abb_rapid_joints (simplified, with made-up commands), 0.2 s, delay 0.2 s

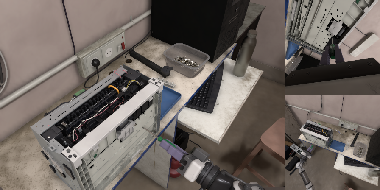R joints 84 18 -126 127 -60 -58 104, 725 147 945, 100 -9 4, 4 73 68, 15. Torso joints 681. Camera 543 493 1521, 44 -57 -70, -80 -60 -1
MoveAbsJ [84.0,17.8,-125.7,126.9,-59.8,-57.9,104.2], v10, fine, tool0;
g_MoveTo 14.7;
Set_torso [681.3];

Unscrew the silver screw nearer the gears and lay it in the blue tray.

MoveAbsJ [90.2,12.3,-128.9,127.2,-57.0,-57.3,145.9], v150, fine, tool0;
g_MoveTo 0.0;
